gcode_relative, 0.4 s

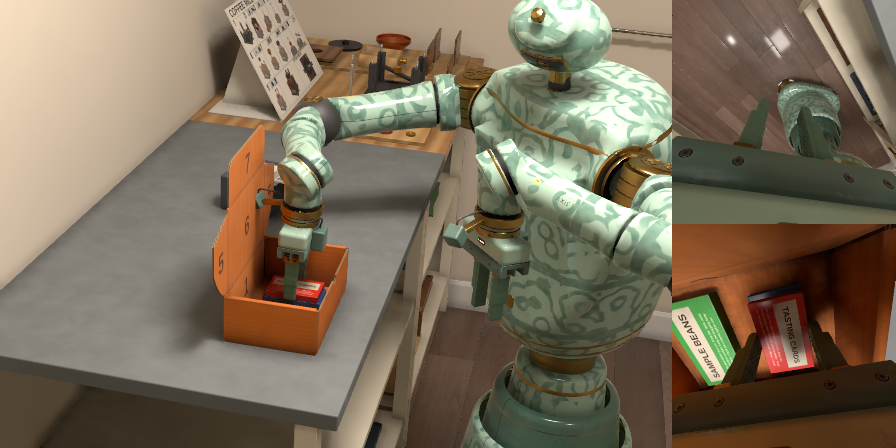R 529 -90 894, 4 -4 -100, -61 -79 1, 54. L 383 263 1011, 1 0 -100, -1 -100 0, 34. Base. Camera 1221 1412 1781, -41 -81 -42, -90 43 5

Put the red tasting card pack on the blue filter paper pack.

T1 G91 G1 X-0.6 Y0.3 Z0.0 A0.0 B0.0 C0.0 S82.7
